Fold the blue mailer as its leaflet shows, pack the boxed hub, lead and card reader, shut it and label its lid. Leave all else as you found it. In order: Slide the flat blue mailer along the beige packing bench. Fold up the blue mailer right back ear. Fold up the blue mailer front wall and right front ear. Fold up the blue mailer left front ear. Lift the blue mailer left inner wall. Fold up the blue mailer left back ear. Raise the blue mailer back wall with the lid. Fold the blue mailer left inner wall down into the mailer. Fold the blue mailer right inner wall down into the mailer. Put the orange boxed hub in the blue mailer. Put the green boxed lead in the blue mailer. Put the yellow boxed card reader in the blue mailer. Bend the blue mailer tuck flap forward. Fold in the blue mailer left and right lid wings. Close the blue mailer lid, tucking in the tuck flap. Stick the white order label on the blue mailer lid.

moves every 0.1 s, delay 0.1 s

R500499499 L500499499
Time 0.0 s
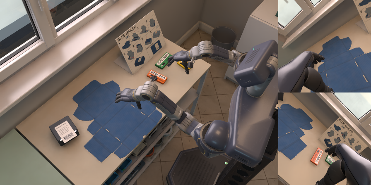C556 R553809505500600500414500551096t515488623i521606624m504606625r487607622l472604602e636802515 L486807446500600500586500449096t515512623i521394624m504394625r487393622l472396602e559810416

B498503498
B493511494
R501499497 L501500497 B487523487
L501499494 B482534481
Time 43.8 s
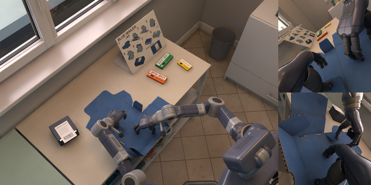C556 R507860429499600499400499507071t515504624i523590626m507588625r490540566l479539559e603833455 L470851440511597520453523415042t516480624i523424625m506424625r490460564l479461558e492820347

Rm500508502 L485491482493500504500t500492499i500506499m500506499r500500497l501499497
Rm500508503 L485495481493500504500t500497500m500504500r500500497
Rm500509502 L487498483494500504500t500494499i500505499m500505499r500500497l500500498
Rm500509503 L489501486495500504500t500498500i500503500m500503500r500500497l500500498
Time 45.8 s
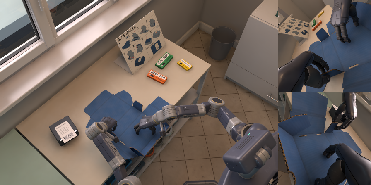C556 R507860429499600499400499507070t515504624i524590625m506589625r490540566l479539559e603833455 L459849425493600505452501412008t515465625i524440625m506444626r490460566l478461560e488816340

Lt500495500
Rt500498500 Lt500500499i500506500m500500499
Lt500496498i500502499m500503498
Rm500515502 Lt500491497i499503498m500506497r500500499l501500499
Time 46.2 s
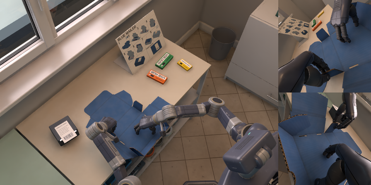C556 R507860429499600499400499507070t515504624i524590625m506589625r490540566l479539559e603833455 L459849425493600505452501412003t515464625i524447626m506446626r490460566l478461560e488816340

Lt501486496i499503498m499508497r500500497l501500497
Lt501485495i499504498m499509496
Lt501487496i499503499r500500497l501500497
Lr500500497l501500497
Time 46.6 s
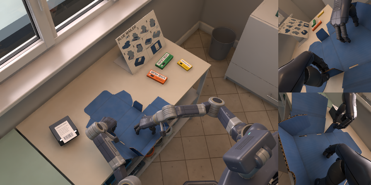C556 R507860429499600499400499507070t515504624i524590625m506589625r490540566l479539559e603833455 L459849425493600505452501412000t515461624i523448624m507446626r490460563l479461557e488816340

Rm501516502
Rt501497501 Lr500500497l500500498
Rt501497500
Lt502487496r500499497l500499498
L499501500
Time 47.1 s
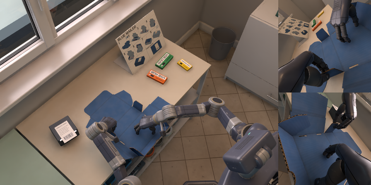C556 R507859429499600499400499507071t515504625i524590625m507589625r490540566l479539559e603833455 L459849425493600505452501412000t515461624i523448624m507446626r490460559l479461554e488816340

Rt500499500m500517501 L498502500
Rt500501500 L498502501r499499499l500499499
L498502501500500500500
Rt500501500
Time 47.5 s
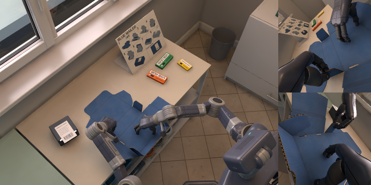C556 R507859429499600499400499507072t515503625i524590625m506590625r490540566l479539559e603833455 L459849425493600505452501412000t515461625i523448624m507446626r490459557l479459552e488816340

Lr500499499l500499499
L501500498
L507496493501500502500
Rt499501500 L513493488503500503500
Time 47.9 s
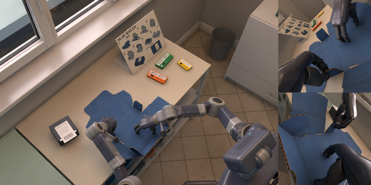C556 R507860429499600499400499507073t515502624i524590625m506590625r490540566l479539559e603833455 L460848424492599506452501412000t515461625i523448624m507446626r490458556l478458551e487817337

L517494485503500503500
Rt499502500 L519497485502500503500
L521500485502500502500
L521504485502500502500t507488496r500499499
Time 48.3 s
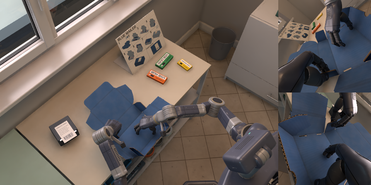C556 R507860429499600499400499507073t515503624i524590625m506590625r490540566l479539559e603833455 L466846419486599511452503412000t512461624i523448624m507446626r490458556l478458551e486822329

Rt499502500 L520508486501500502500e501514478
R500514500t499503500 L518511487501500502500e502513480
Rm501516501 L516513489501500502500e503514483
L513514491501501501500
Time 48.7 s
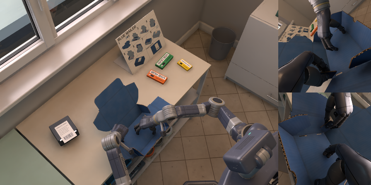C556 R507860429499600499400499507072t515503624i524590625m506590625r490540566l479539559e603833455 L474848414482597514452504412000t512461624i523448624m507447626r490457556l478458551e486828319

L508512494t508487496i500504499m499509496
L505509496500500500500
hold
Rt500503500
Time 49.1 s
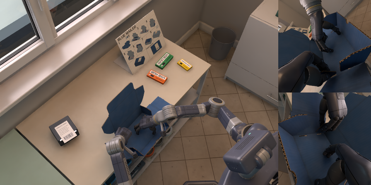C556 R507860429499600499400499507072t515503624i524590625m506590625r490540566l479539559e603833455 L477851412480597516451504413000t514461625i524448625m507447625r490457556l478458551e487833315

hold
hold
L500507499t506484494i498506497m498510495r500500501
L500511499t508473487i497511494m498515492l500500501
L500514498t509467483i496514493m498518490
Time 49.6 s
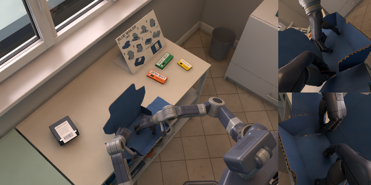C556 R507860429499600499400499507072t515504624i524590625m506591625r490540566l479539559e603833455 L478852412481597516451505413000t515461624i523449624m506447625r490457556l478458551e488833315

R500512500m501515501 L498515498i496514493
R499499500 L497516499i497515492m501517491r500500499l501500499
R499485500499499496500t500502500i500497500m500503501e493485503 L496516499i501516492
R501475501501493500500t500501500m500493499e499484506 Lt505467482i500514493
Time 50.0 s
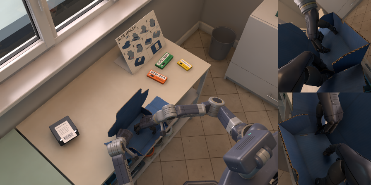C556 R508858429501600498400501507076t515506624i524590625m507603626r490540566l479539559e603833455 L478854412480597517451505413000t516460624i524448624m505448625r490457556l478458551e489836314

R505471503504487505500t500502500i500496500
R506473504504485507500m500490499
R506473505504485508500t500505500i499496500m500499500 L499513498t504468483i493512495
R506474505505484508500t501517499i499491500m499495500r500500498l500500498
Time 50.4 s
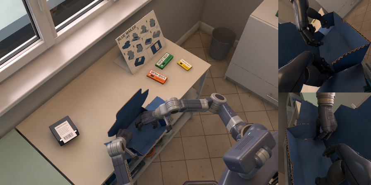C556 R509846430493600503401494488065t515508624i524586625m507590625r490540566l479539559e604828457 L478855412480597517451505413000t516460624i528449624m505448625r490457556l478458551e489836314

R506475505505484507500t500504500i500495500m500495500r500500501l501500500
R509476507505485507500i500499500m500493500r500500501l500500501 Li496514493
R512479510505485508500t500506500i500495500m500495500r500500499l501500500e517498505
R517485513504485508500t500501500i500498500r499500500l500500501
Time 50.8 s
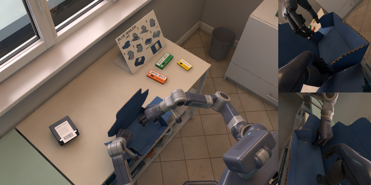C556 R512835433480598508408484464053t515514624i524580625m506585625r490540566l479539559e609827459 L478855412480597517451505413000t515459624i526448624m505448625r490457556l478458551e489836314

R520491515504485507500t500502500i500497500m500495500r500500501 Li493512494
R522496515505484507500m500495500r500500501
R523499515505484508500t500502500i500496500m500495500
R523502516505485507500m500495500 Li497514493
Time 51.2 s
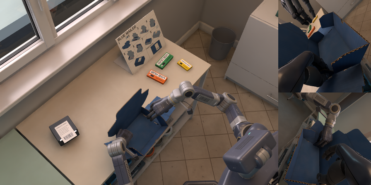C556 R521831440466594508421477443045t515518624i523576625m506579625r490540566l479539560e619830460 L478855412480597517451505413000t514459623i522447624m505447625r490457556l478458551e489836314

R522505516504487506500t500503500m500495500
R516513512502492503500m500498500l500500499e517513495
R509520507t501512498i500495500m500495499r500500498l500500498
R503515503t500501500i500500501m500498500r500500499l501500500
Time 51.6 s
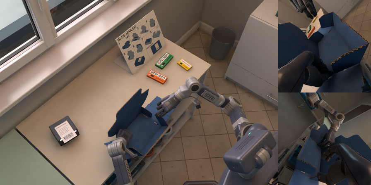C556 R529835446458591507433474430038t515521624i523573625m506574625r490540566l478539560e627837458 L479855412480597517451505413000t513459623i520447624m505447625r490457556l478458551e489836314

Rt500507499i500497500m500495499r500500499l501500499
Rt499494501i500502500m500501500r500500501l500500501
hold
Rm500502501
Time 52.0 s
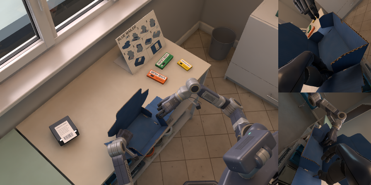C556 R530837446458591507433474430032t515524624i524571625m506571625r490540566l479539559e629839457 L479855412480597517451505413000t513459623i520447624m505447625r490457556l478458551e489836314

Rt500498500
R498501500
hold
hold
hold
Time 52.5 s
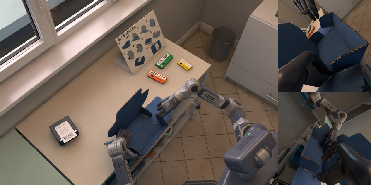C556 R529837446459591507433475430037t515521624i524573625m506573625r490540566l478539560e629839457 L479855412480597517451505413000t513459623i520447624m505447625r490457556l478458551e489836314

R498505500t500503500i500499500m500498500
R497510501500499500500t501507499i500497500m500496499r500500498l501500498
R497512501t500501500i500499500m500499500r499500500l501500500
R498512501500499500500t500504499i500497499m500497499r500500499l500500499
